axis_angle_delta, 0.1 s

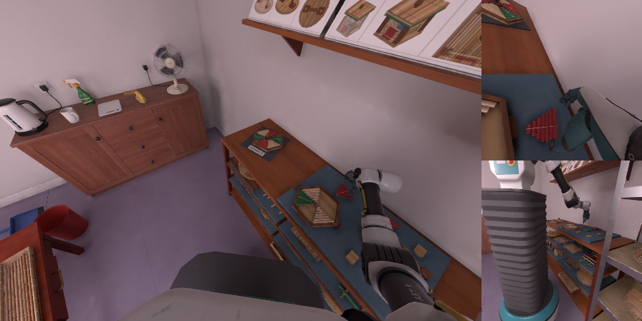R 554 -476 880, 0 0 -100, 99 -16 0, 78, tips 15 0 125, 24 93 125, 6 93 125, -10 40 66, -22 39 60. Base. Camera 69 4 1559, 65 8 -76, 12 -99 0

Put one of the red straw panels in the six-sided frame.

position: 0.0 0.1 -0.6; rotation: -0.72 -0.12 0.68 0.1; gripper: 8.0; thumb: 0.0 -0.3 0.0; index: 0.0 0.3 0.0; middle: 0.0 0.3 0.0; ring: 0.0 0.0 0.0; little: 0.0 0.0 0.0
